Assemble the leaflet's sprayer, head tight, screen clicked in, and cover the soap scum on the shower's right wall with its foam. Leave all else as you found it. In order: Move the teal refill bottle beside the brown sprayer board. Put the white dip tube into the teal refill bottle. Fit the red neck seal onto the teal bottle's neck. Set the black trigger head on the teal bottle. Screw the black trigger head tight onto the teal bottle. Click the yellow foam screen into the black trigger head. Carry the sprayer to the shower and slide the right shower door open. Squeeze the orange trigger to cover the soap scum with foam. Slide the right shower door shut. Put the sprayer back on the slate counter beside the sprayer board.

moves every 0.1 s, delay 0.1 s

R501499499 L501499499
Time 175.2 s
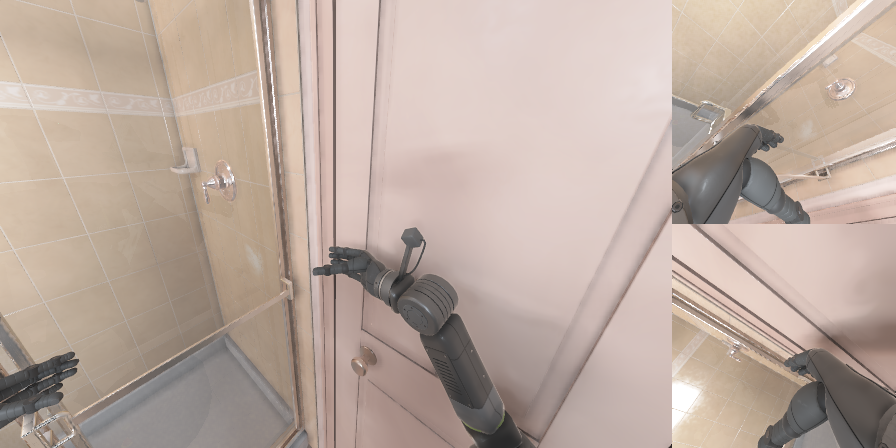C521 R495565362403506523524514596096t515488623i521606624m504606625r487607622l472604602e570625300 L384595318572510568569479430096t515512623i521394624m504394625r487393622l472396602e415639236 E486521

E492502
E471505
R501499500 E440511
E406517
E377522
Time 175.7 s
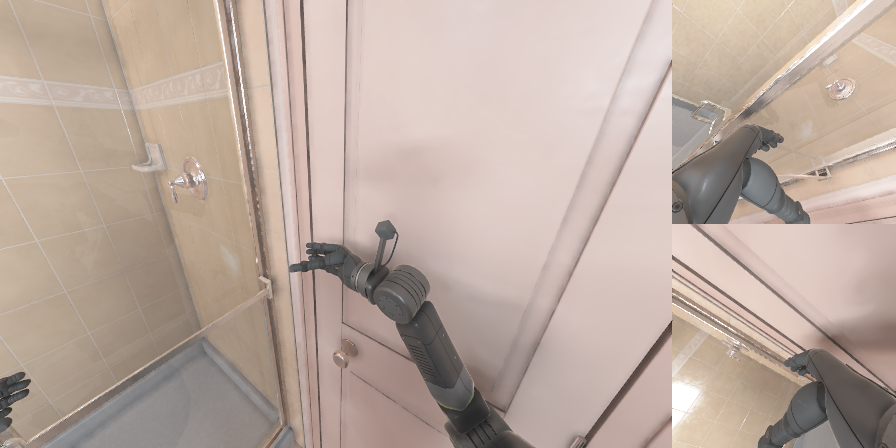C523 R476564360401506509510515598096t515488623i521606624m504606625r487607622l472604602e560624310 L372595300562510578578479441096t515512623i521394624m504394625r487393622l472396602e415638224 E478523

E357526
E348528
E350528
E362525
E384521
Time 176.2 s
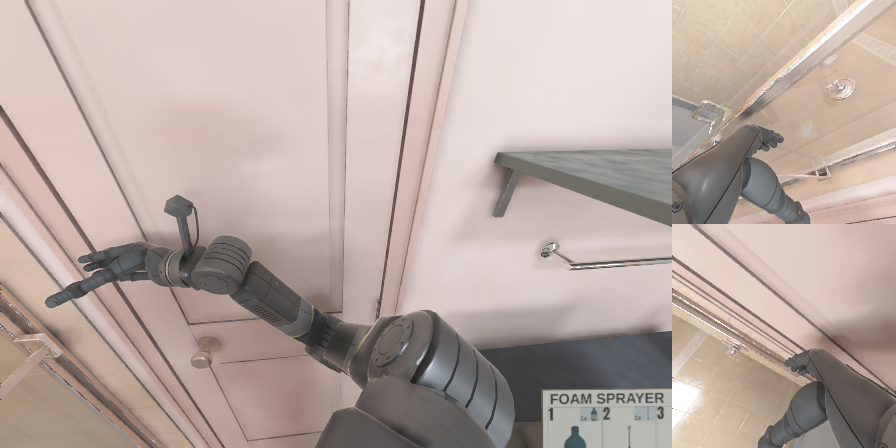C531 R395561309421506439441515579096t515488623i521606624m504606625r487607622l472604602e490621330 L359592195493510599597479509096t515512623i521394624m504394625r487393622l472396602e442635168 E435531

E416515
hold
hold
hold
hold
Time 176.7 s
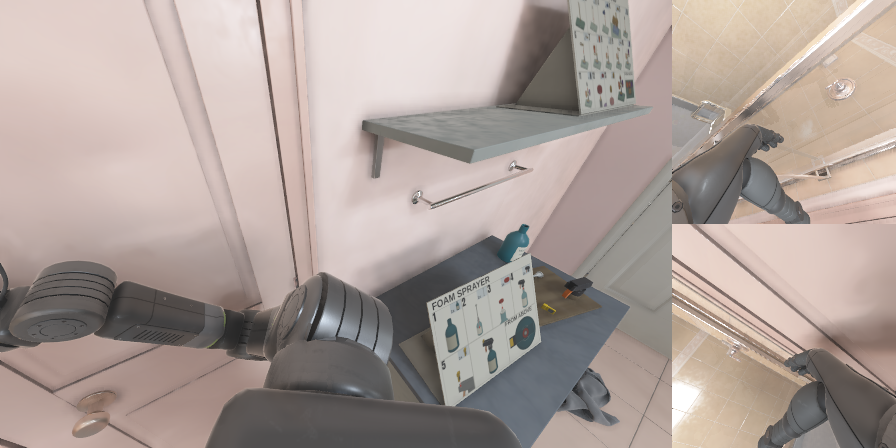C534 R374560267447506415416515553096t515488623i521606624m504606625r487607622l472604602e455620320 L381591148458510590588479543096t515512623i521394624m504394625r487393622l472396602e468634152 E414534

hold
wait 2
B499501499
B493503496
B484507491
B473512484
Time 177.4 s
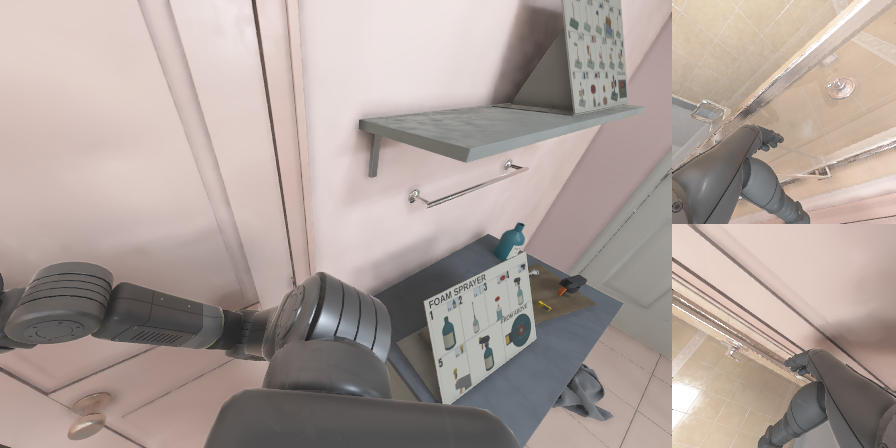C534 R374561267448506415416515553096t515488623i521606624m504606625r487607622l472604602e455620320 L382591148458511590588479544096t515512623i521394624m504394625r487393622l472396602e469634152 E414534

B464517478
B456521474
B448525470
B443527466
B441529464
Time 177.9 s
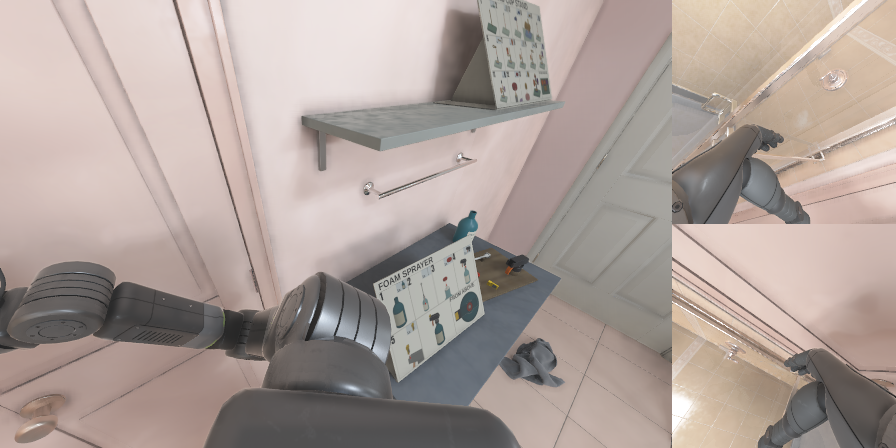C534 R374560267448506415416515553096t515488623i521606624m504606625r487607622l472604602e452620321 L382591147458510590588479544096t515512623i521394624m504394625r487393622l472396602e467634153 E414534

B439530463
B439530463
B440529464
B443527466
B449524470
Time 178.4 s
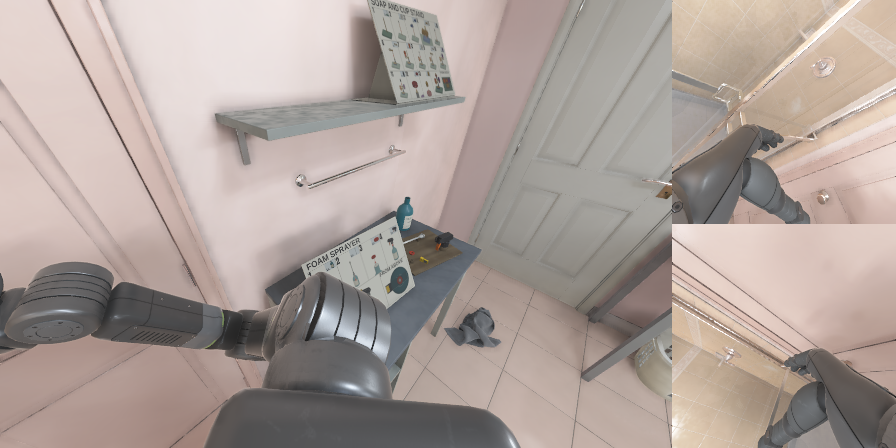C534 R373560267448506415416514553096t515488623i521606624m504606625r487607622l472604602e451620321 L381591148458510590588479544096t515512623i521394624m504394625r487393622l472396602e466634154 E414534

B456521474
B464517478
B473512483
B483508490
hold
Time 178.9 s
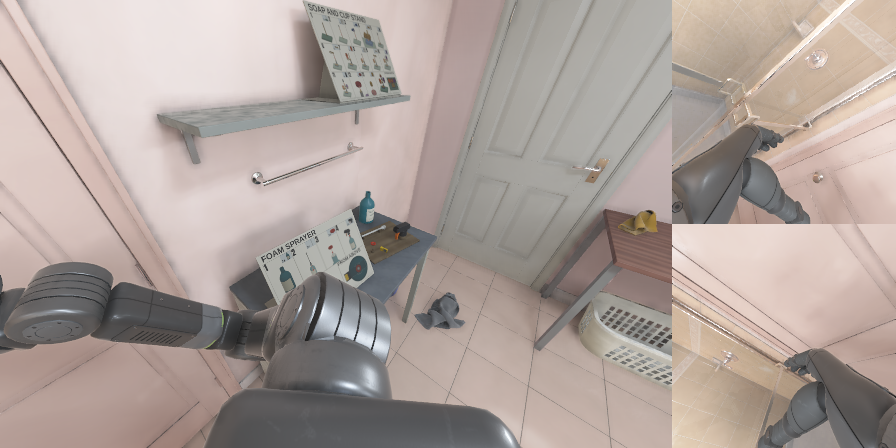C534 R373560267448506415416514553096t515488623i521606624m504606625r487607622l472604602e452620321 L381591148458510590588480544096t515512623i521394624m504394625r487393622l472396602e466634154 E414534

B495500500
B490498503
B480498506
B472498509
B464497510
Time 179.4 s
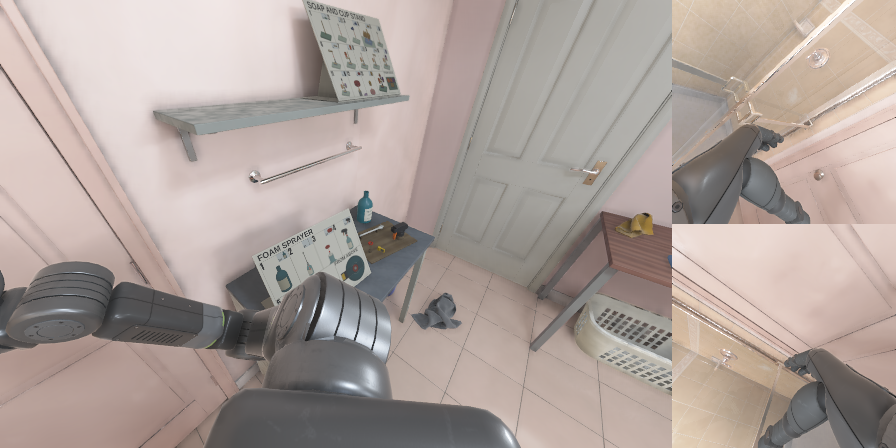C534 R374561267448506415416515553096t515488623i521606624m504606625r487607622l472604602e457620320 L382591148458511590588479543096t515512623i521394624m504394625r487393622l472396602e469634152 E414534

B457496512
B451496514
L498499502 B446495517
B442494518
B438493519
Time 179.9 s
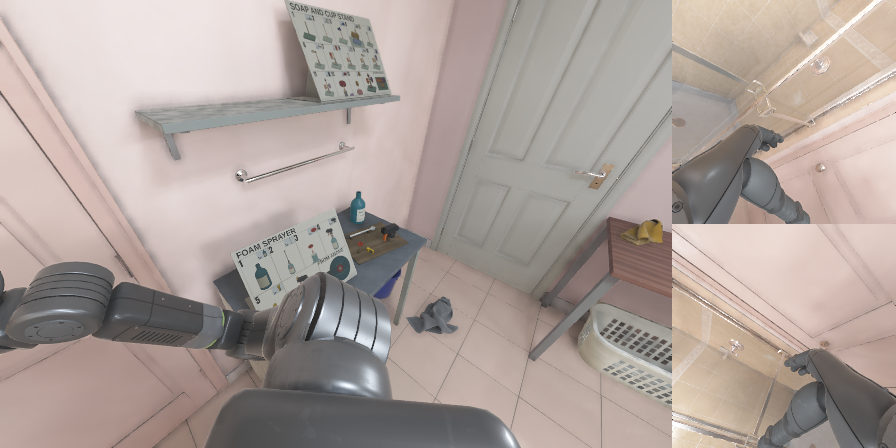C534 R374560267448506415416515553096t515488623i521606624m504606625r487607622l472604602e453620320 L381591148458510590588479544096t515512623i521394624m504394625r487393622l472396602e466634153 E414534

B435494519
B434494520
B434493520
B433493520
B434493519
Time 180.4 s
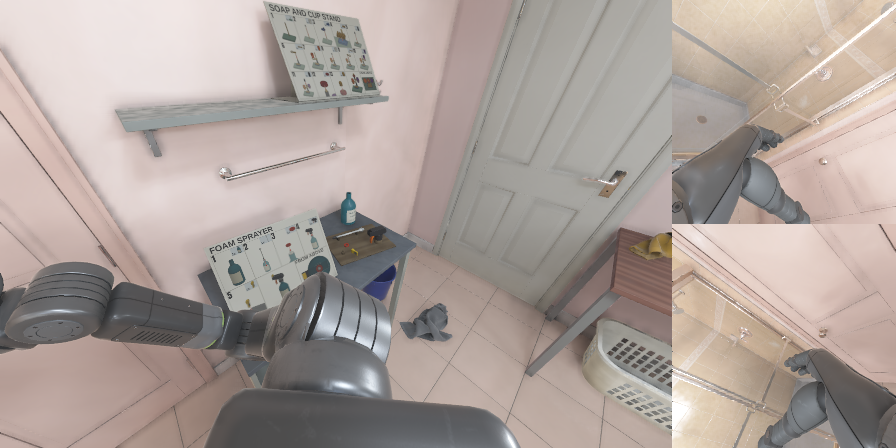C534 R373560267448506415416514553096t515488623i521606624m504606625r487607622l472604602e452620321 L381591148458510590588479544096t515512623i521394624m504394625r487393622l472396602e464634153 E414534

B438494518
B441494518
B445495517
B451495515
B457496512
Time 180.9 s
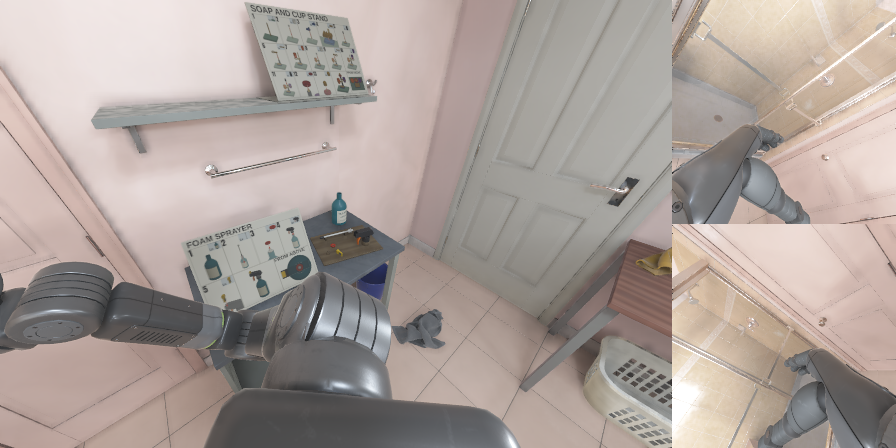C534 R373560267448506415416514553096t515488623i521606624m504606625r487607622l472604602e452620320 L381591148458510590588480544096t515512623i521394624m504394625r487393622l472396602e464634153 E414534

B464497511
B472497509
B479498507
B487499503
B494499501
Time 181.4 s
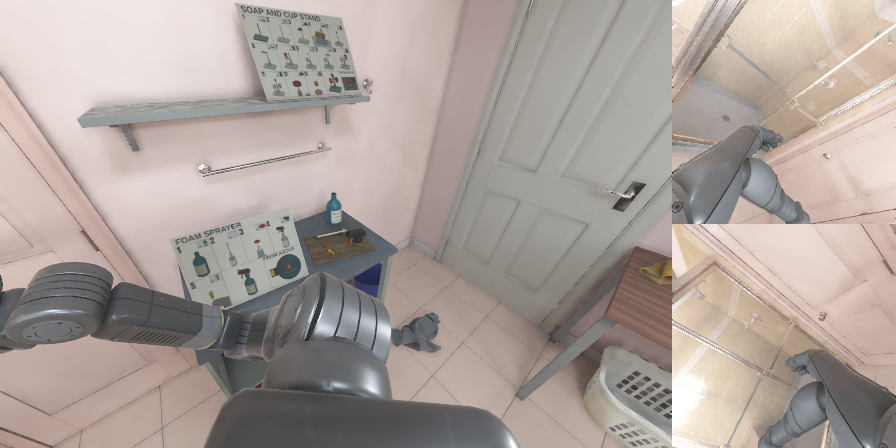C534 R373560267448505415416514553096t515488623i521606624m504606625r487607622l472604602e453620320 L381591148458510590588480544096t515512623i521394624m504394625r487393622l472396602e466634152 E414534

B495491499
B490479498
B483465496
B477455495
B473449494
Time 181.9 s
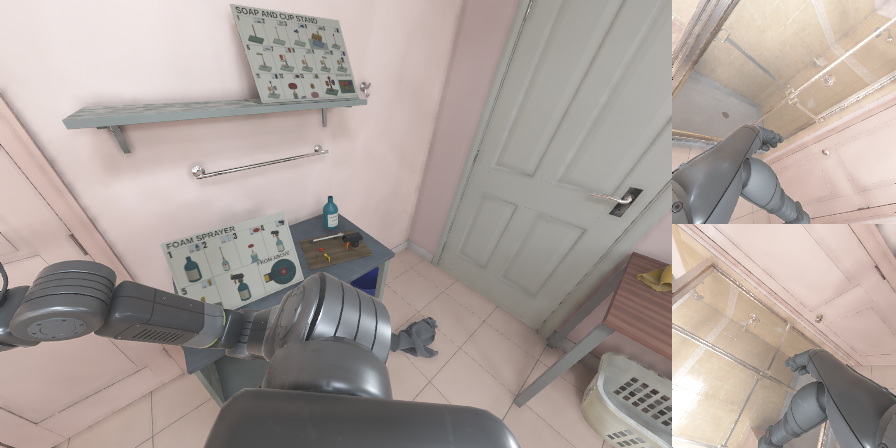C534 R374561268448506415416515553096t515488623i521606624m504606625r487607622l472604602e456620321 L382592149458510590588479543096t515512623i521394624m504394625r487393622l472396602e469634153 E414534

B472448494
B475452494
B480460495
B485471496
B492485498
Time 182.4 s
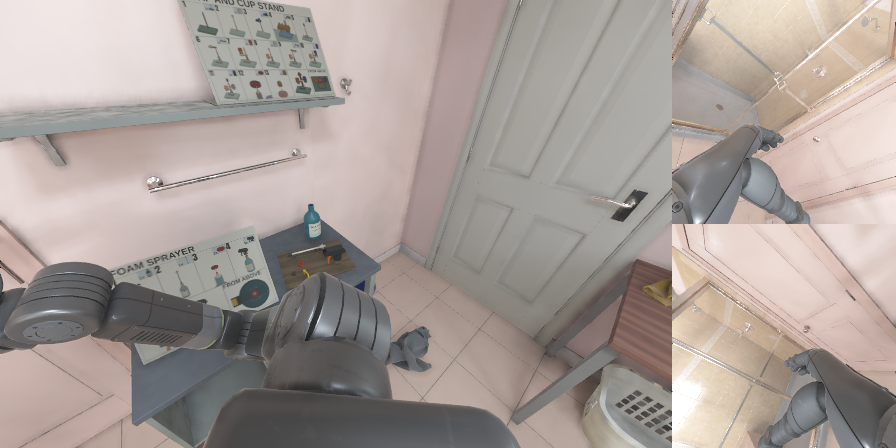C535 R373560266448505415416515553096t515488623i521606624m504606625r487607622l472604602e453620317 L381590147458511590588480544096t515512623i521394624m504394625r487393622l472396602e467634149 E414534

hold
hold
hold
hold
hold
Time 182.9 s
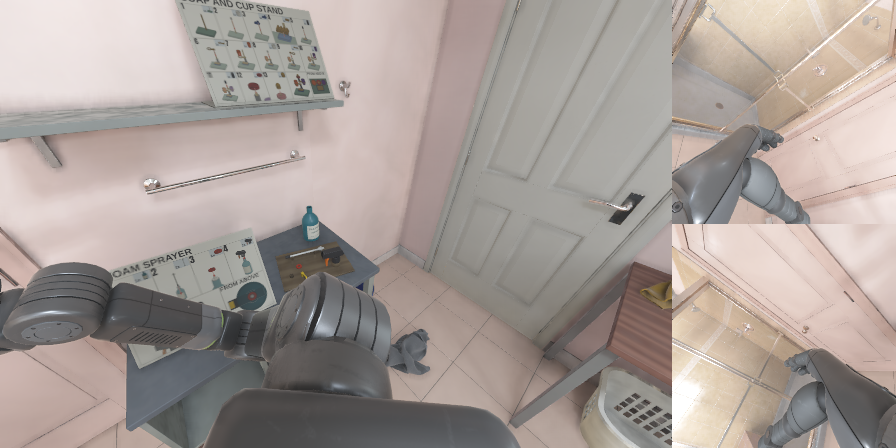C534 R374560267448506415416514553096t515488623i521606624m504606625r487607622l472604602e455620321 L381591148458510590588479544096t515512623i521394624m504394625r487393622l472396602e469634153 E414534

hold
hold
hold
hold
hold
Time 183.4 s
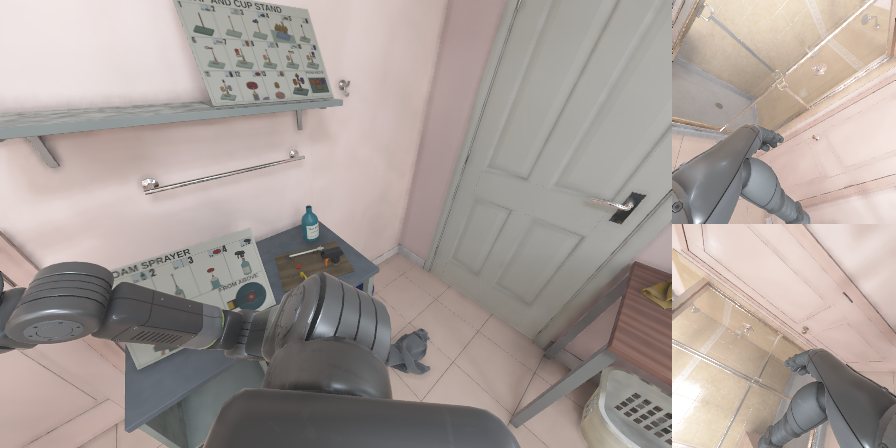C534 R373560267448506415416515553096t515488623i521606624m504606625r487607622l472604602e455620320 L381591148458510590588479544096t515512623i521394624m504394625r487393622l472396602e468634152 E414534

hold
R501502501e500505496 L501502501e503503497
R501507501e499511492 L501507501e506507493
R501513501e499518490 L501513501e508513491
R501518500e498523490 L500517500e507518491
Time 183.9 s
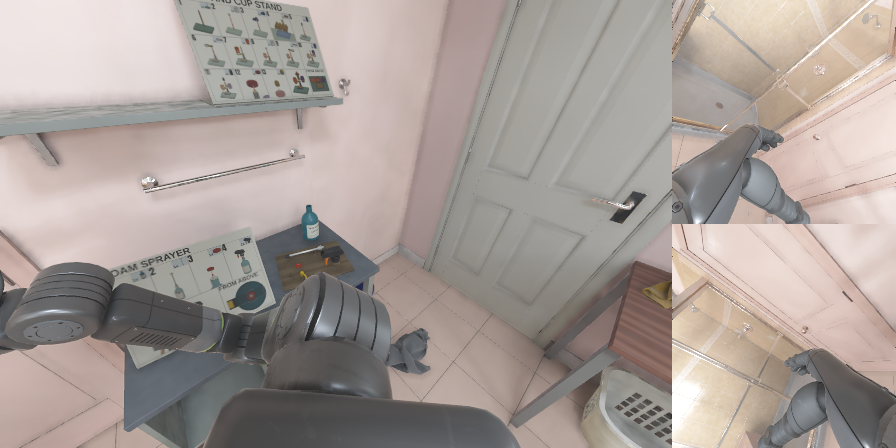C534 R374560267448506415416515553096t515488623i521606624m504606625r487607622l472604602e455620318 L381591148458511590588479544096t515512623i521394624m504394625r487393622l472396602e470633151 E414534

R500523500e499527491 L500522500e507521492
R500527501e502529491 L500526501e509523494
R500526501e502528492 L500525501e508522495
R500523501e499525494 L500522501e505521495
R499521501e497523495 L500520501e503521495
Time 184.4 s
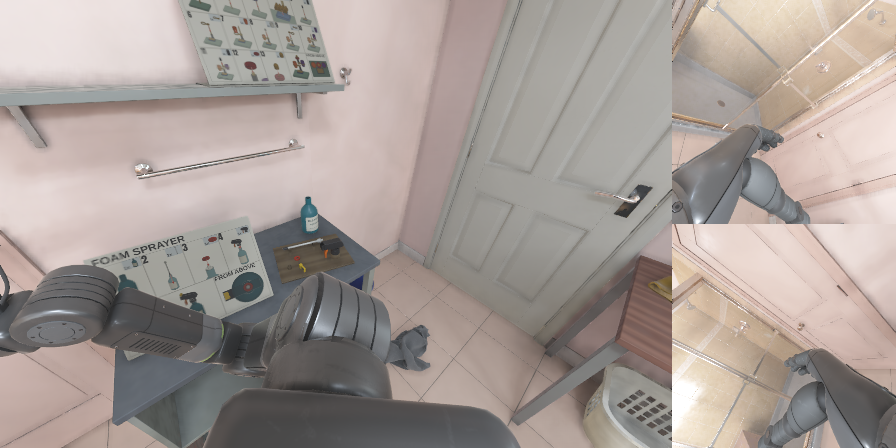C534 R375562267448506415416515553096t515488623i521606624m504606625r487607622l472604602e457623314 L382593148458510590588479544096t515512623i521394624m504394625r487393622l472396602e475633148 E414534

R499521501e497524495 L500521501e503521495
R500521501e497524495 L500522501e503521495
R500523501500500499500e497525496 L500523501500500499500e504522495
R500521501e496524496 L500521501e502521495
R500519501e495523496 L500519500e502521495
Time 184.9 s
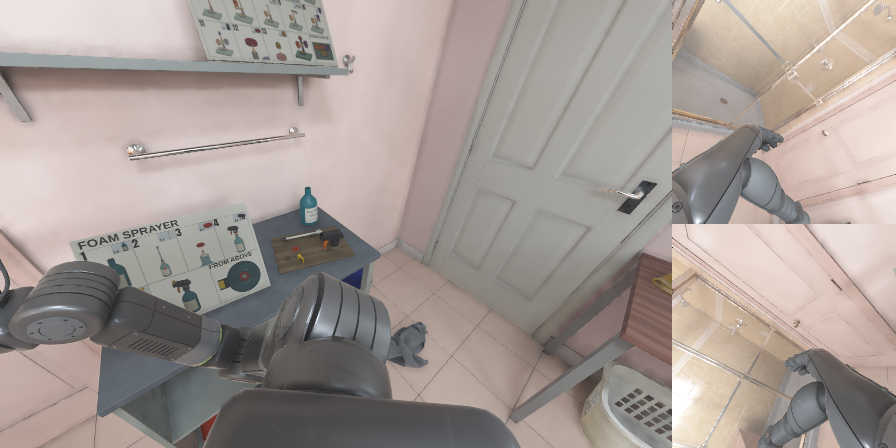C534 R378563267448506415416515553096t515488623i521606624m504606625r487607622l472604602e459624311 L385593147458511590587479544096t515512623i521394624m504394625r487393622l472396602e480633145 E414534

R500520501e496524496 L500520500e502521495
R500521501e496524497 L500520501e502521495
R500521500e496524497 L500521501e502521496
R500521500e496524496 L500520501e503521496
R500521501e495524496 L500520501e503521495
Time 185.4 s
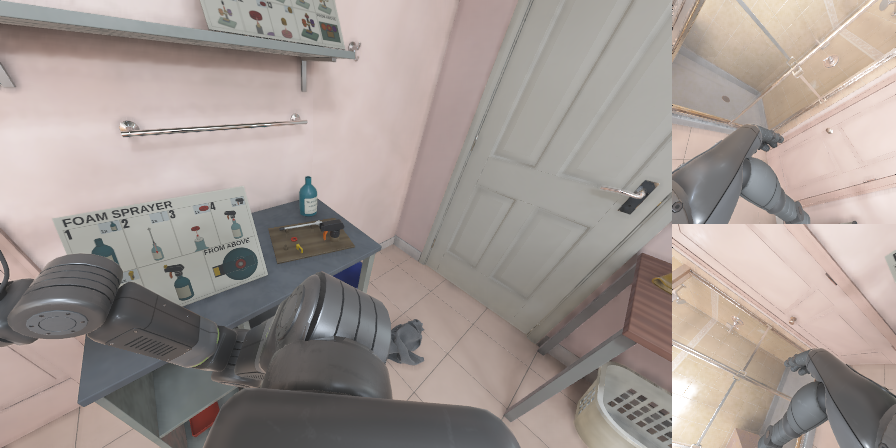C534 R382562266448506415416515553096t515488623i521606624m504606625r487607622l472604602e462625309 L390593147458511590587478544096t515512623i521394624m504394625r487393622l472396602e486632142 E414534

R500520501e493524497 L500520501e502521494
R500520501e492524497 L500520500e502521494
R500520501e493525496 L501520500e503521494
R500520501e492525495 L501519501e503521494
R501519501e491525495 L501519501e503521493
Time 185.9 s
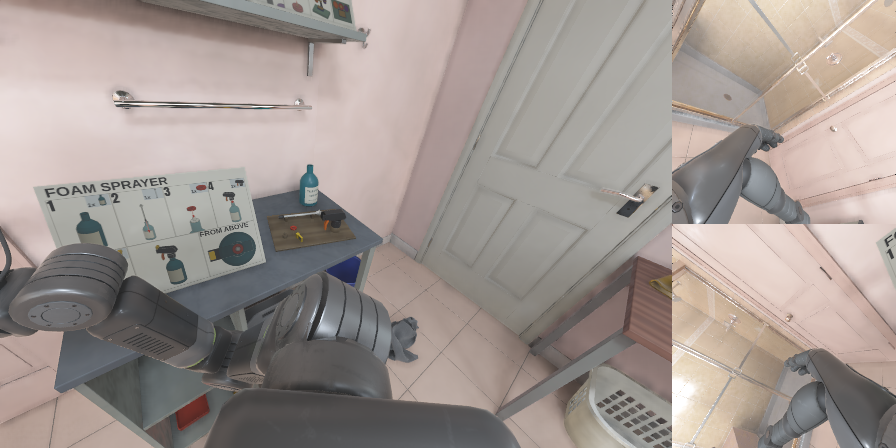C534 R389561266448506415416515553096t515488623i521606624m504606625r487607622l472604602e465626307 L397592147458511590587479544096t515512623i521394624m504394625r487393622l472396602e495631139 E414534

R501516500e488523495 L500516501e502519491
R501512500e485520495 L501512501e502517490
R502506501500500501500e488513495 L501506500500500501500e503510491
R502501501e495506496 L501501500e503503494
R502498501e500501497 L501498501e503498498
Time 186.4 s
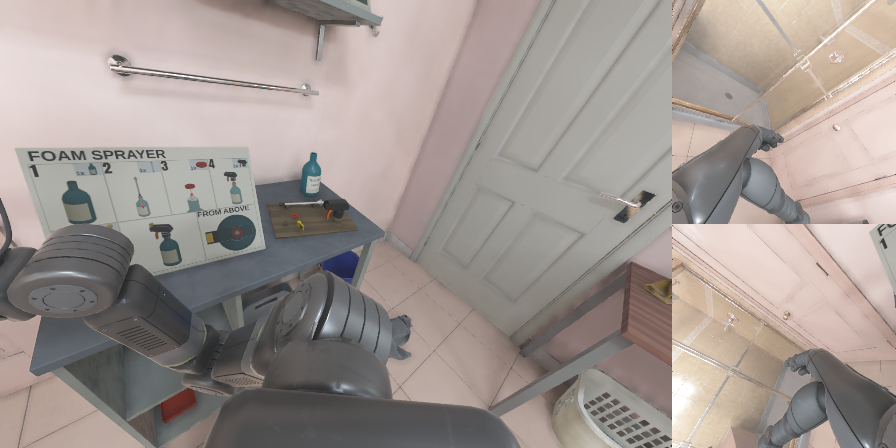C534 R397557265447506415416515553096t515488623i521606624m504606625r487607622l472604602e466626303 L404588146458510590588479544096t515512623i521394624m504394625r487393622l472396602e503629134 E414534

hold
L501500501
hold
R499500501 L500500502
R497499504502501499500e496495508 L501500506
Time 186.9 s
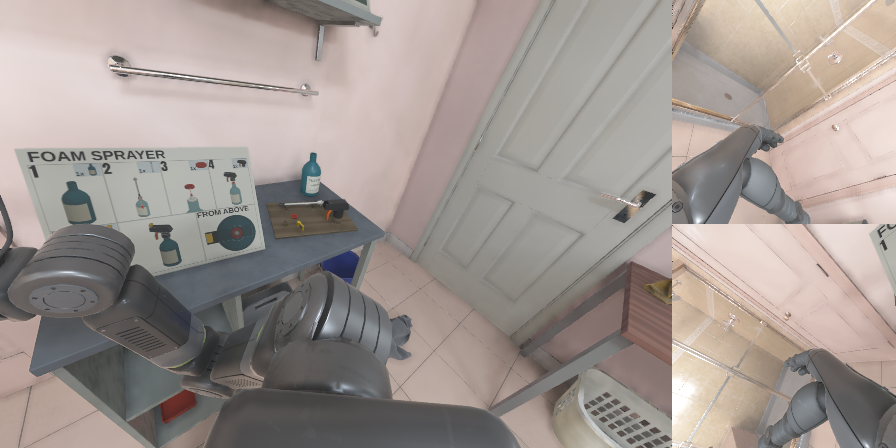C534 R396557265447506415416514553096t515488623i521606624m504606625r487607622l472604602e465626303 L404588146458510590588479544096t515512623i521394624m504394625r487393622l472396602e503629133 E414534

R494497507504503497500e490489518 L502500512499501501500
R489494513507507495500e483479526 L502501521498502502500
R485492517510509494500e477473524 L502503530497503503500
R483491520512510493500 L504504540497504504500
R482491520512510492500 L505504546496505505500
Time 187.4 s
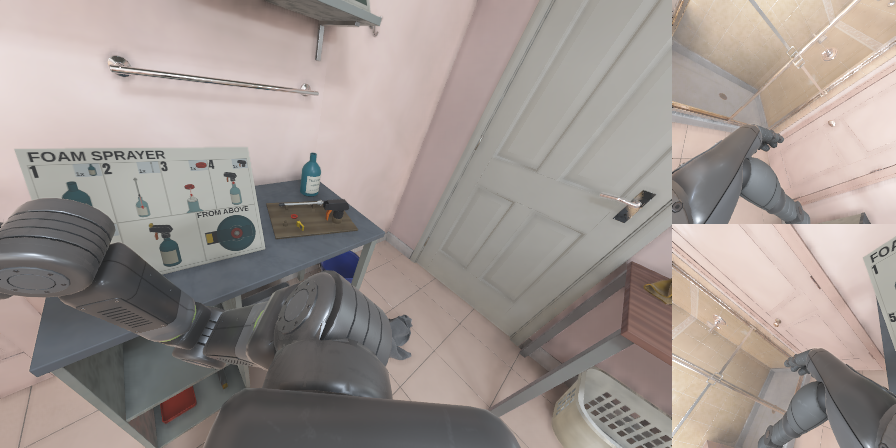C534 R391555271440520422423513562096t515488623i521606624m504606625r487607622l472604602e459618311 L405589156460512591590483541096t515512623i521394624m504394625r487393622l472396602e504631136 E414534

R482490519512511493500 L505504549496505505500
R481490519512511493500 L505504549496505505500
R481491519512511492500 L505505549496505505500e500509522
R482490519512510492500 L505504547496505505500e499509522
R482490518512510493500 L504503542496504504500e498507520
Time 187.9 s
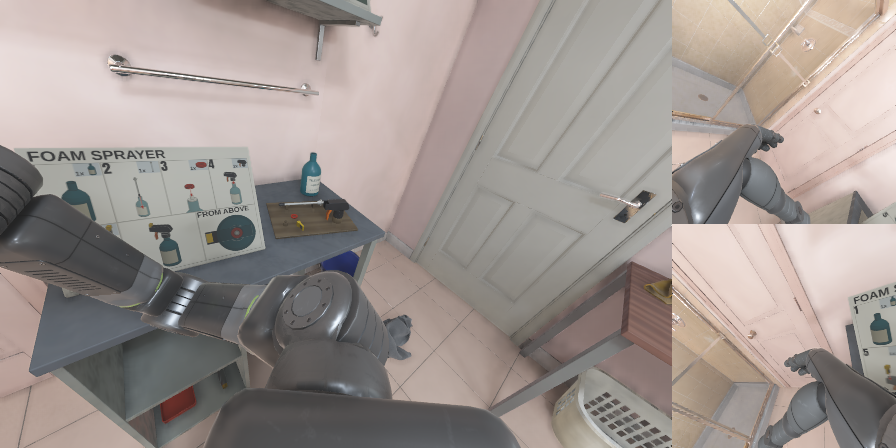C534 R381551281432543441438508578096t515488623i521606624m504606625r487607622l472604602e447602317 L407592181467515593594494534096t515512623i521394624m504394625r487393622l472396602e505635146 E414534

R484491516511509494500 L504502533497503503500
R488493512508507495500 L503502523498502502500
R493495508505505497500 L502501514499502502500
R497497504503503499500
L501499501
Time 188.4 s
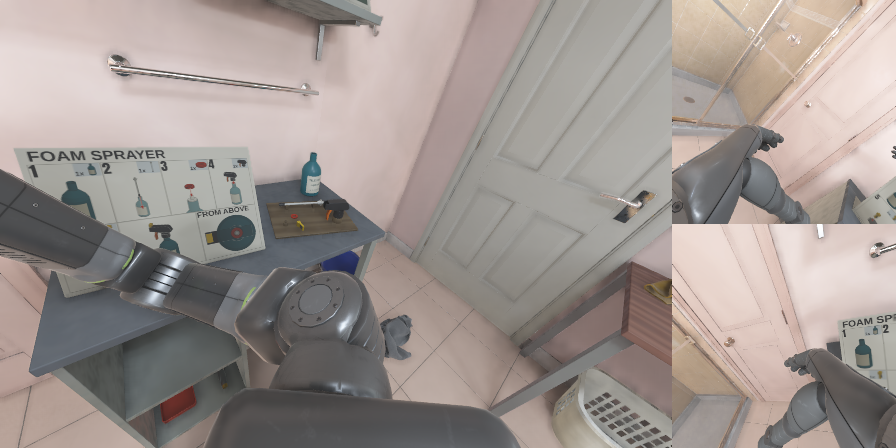C534 R374549288430557458449501586096t515488623i521606624m504606625r487607622l472604602e441590319 L408593194471517594596500530096t515512623i521394624m504394625r487393622l472396602e505638153 E414534

R501499500500500500500
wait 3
R502499499
L502499500
hold
hold
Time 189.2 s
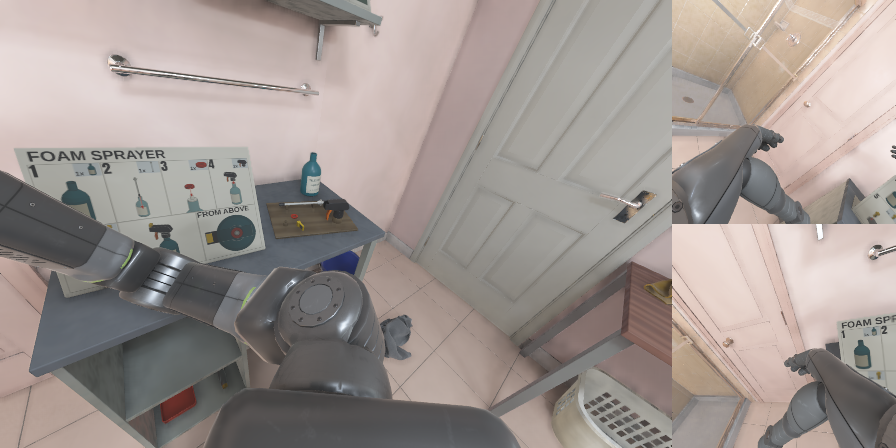C534 R374549288430557458449500586096t515488623i521606624m504606625r487607622l472604602e441590319 L409593194471517594596500530096t515512623i521394624m504394625r487393622l472396602e505638153 E414534

hold
B495501500
B483503500
B467506500
B455509500
L505497498 B448510499
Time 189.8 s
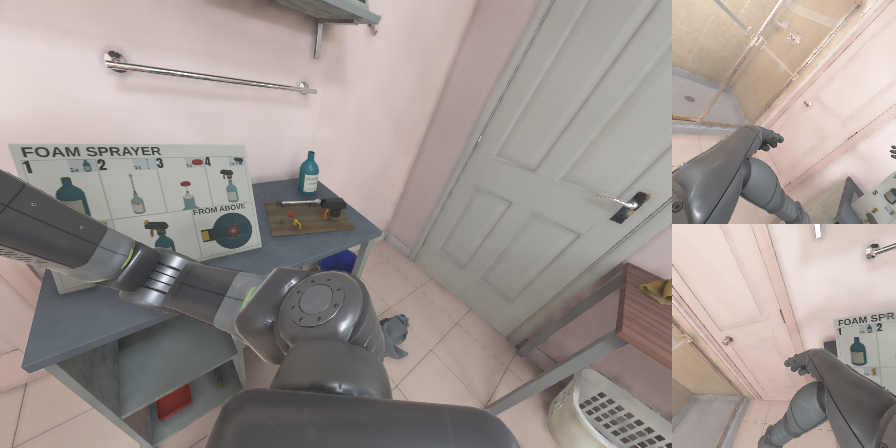C534 R375549288430558458449501586096t515488623i521606624m504606625r487607622l472604602e443590319 L410593194471517594596500529096t515512623i521394624m504394625r487393622l472396602e508638153 E414534

B447510499
B455509500
B468507500
B485503500
R495502501 B495495494
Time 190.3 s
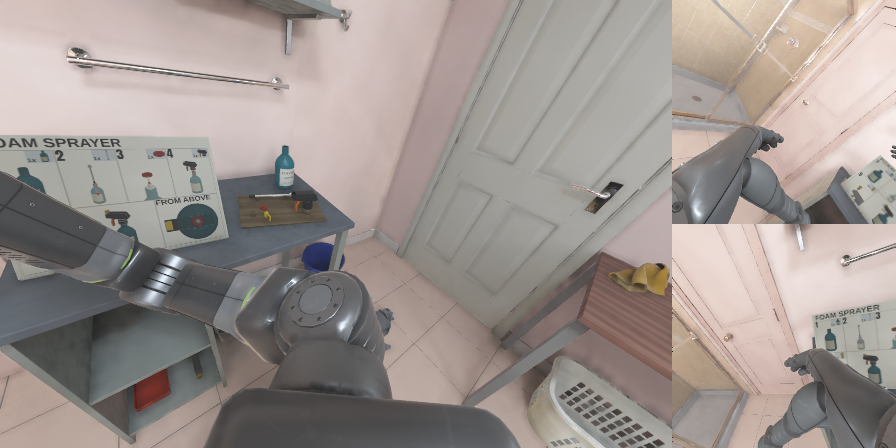C534 R373548288429557458449500586096t515488623i521606624m504606625r487607622l472604602e439590319 L408592194471517594595501530096t515512623i521394624m504394625r487393622l472396602e503638154 E414534

B496483481
L500499504499500500500 B490471464
B482459449
B477450438
B474444431
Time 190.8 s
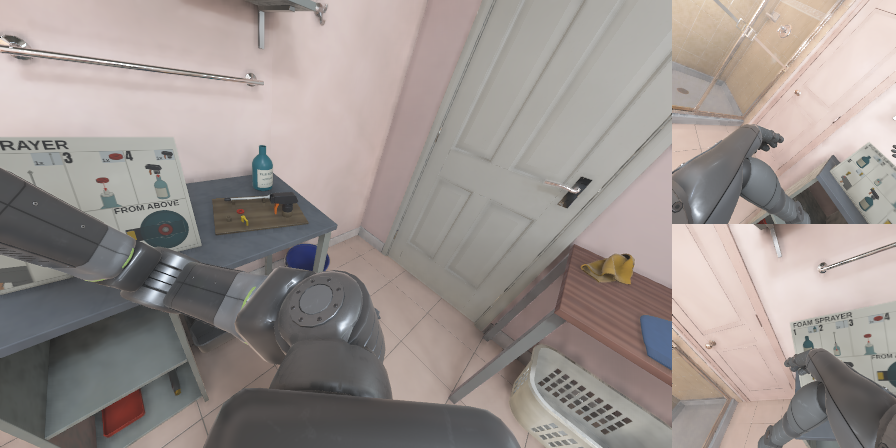C534 R374549289430558458449500586096t515488623i521606624m504606625r487607622l472604602e443590321 L409593195471518594596500530096t515512623i521394624m504394625r487393622l472396602e507638155 E414534

L501499500 B474444429
B474445430
B477449435
B480456444
B485466458
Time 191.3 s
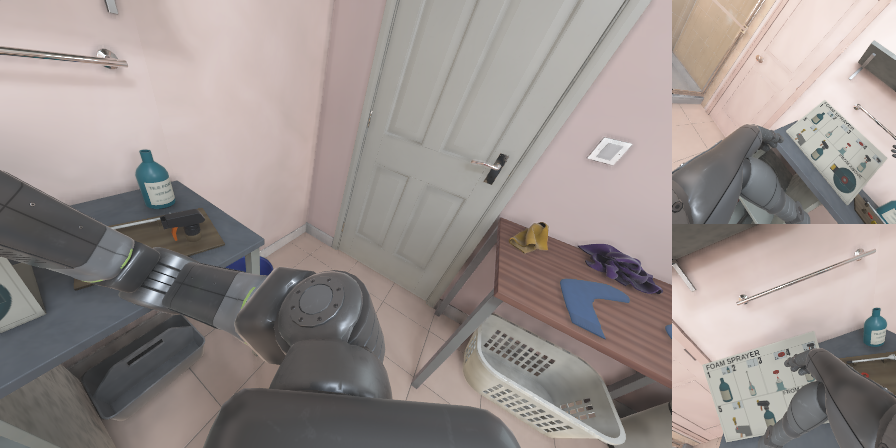C535 R374549288430557458449500586096t515488623i521606624m504606625r487607622l472604602e441590318 L409593194471518594596500530096t515512623i521394624m504394625r487393622l472396602e505638153 E414534

B491479474
B498491488
B506493488
B516484475
B525471456
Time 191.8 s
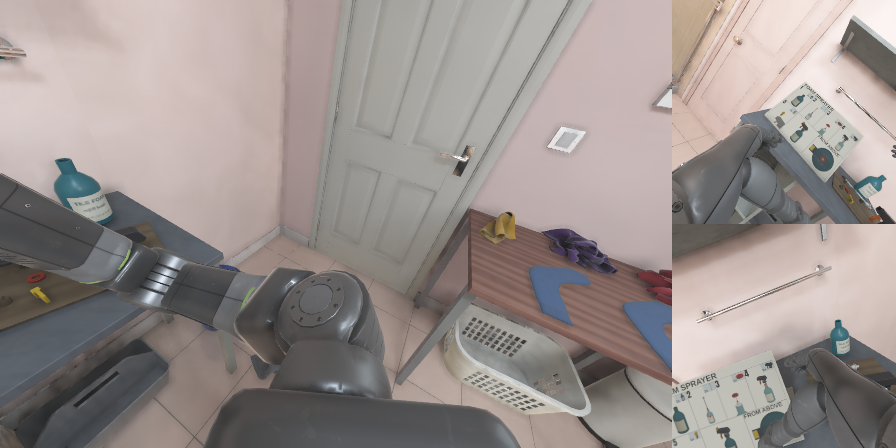C534 R373548287430557458449500586096t515488623i521606624m504606625r487607622l472604602e440590319 L408593194470517594595500530096t515512623i521394624m504394625r487393622l472396602e504638153 E414534

B532460442
B536455435
B537453433
B536456434
B531462443
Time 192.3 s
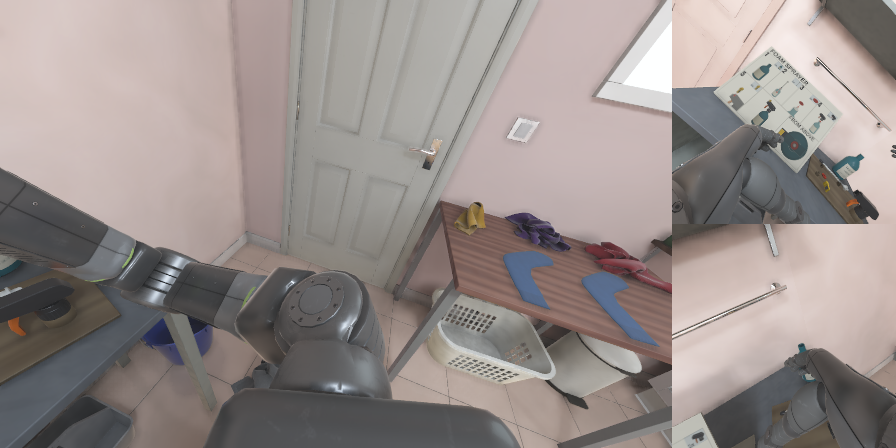C534 R374549289430557458449501586096t515488623i521606624m504606625r487607622l472604602e442590319 L409593195471518594596500530096t515512623i521394624m504394625r487393622l472396602e505638153 E414534

B523472457
B514483474
hold
hold
hold
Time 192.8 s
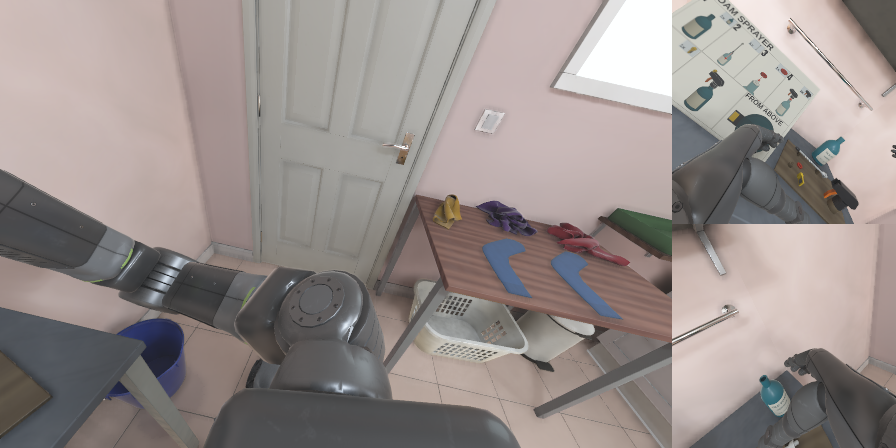C535 R375549288430557458449501586096t515488623i521606624m504606625r487607622l472604602e442590317 L409593194471518594596500530096t515512623i521394624m504394625r487393622l472396602e506637152 E414534

hold
hold
hold
hold
hold
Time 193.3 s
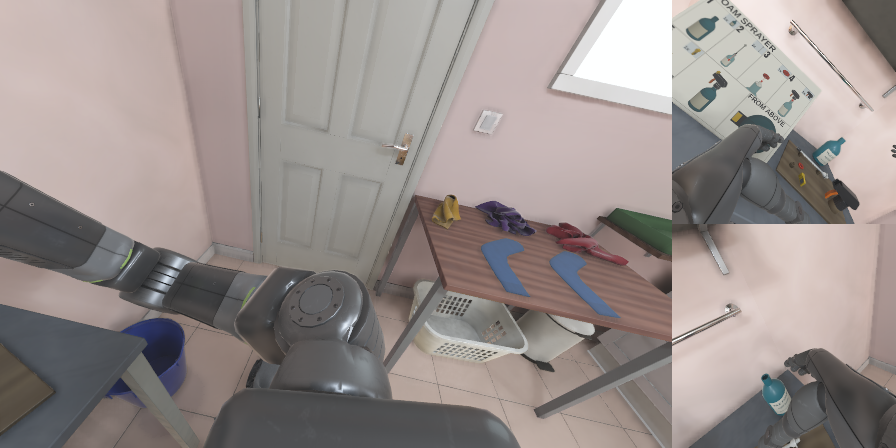C534 R374549288430557458449500586096t515488623i521606624m504606625r487607622l472604602e441590319 L409593194471518594595500530096t515512623i521394624m504394625r487393622l472396602e505638153 E414534

hold
E511500
E534498
E565495
E598493
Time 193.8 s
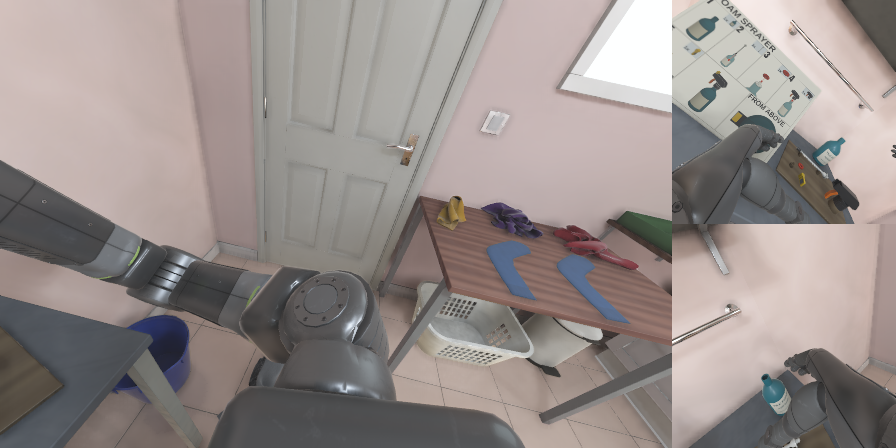C535 R376548294428557461453500588096t515488623i521606624m504606625r487607622l472604602e445590321 L407593198475518595597500526096t515512623i521394624m504394625r487393622l472396602e502638153 E417534

E626490
E646489
E656488
E656488
E644489
